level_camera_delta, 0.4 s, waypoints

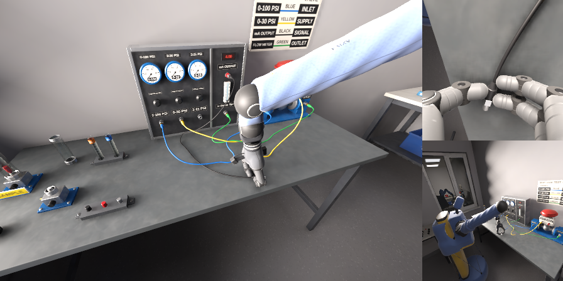R 179 518 445, 21 98 5, -21 -1 98, 8, tips 0 -18 159, 15 14 159, -15 11 161. Base. Head -3 36. Camera 523, 0 59 81, 100 0 0

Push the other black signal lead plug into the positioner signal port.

R502499500500499499492t500506497i500497499m500495497 B500500500 E501500
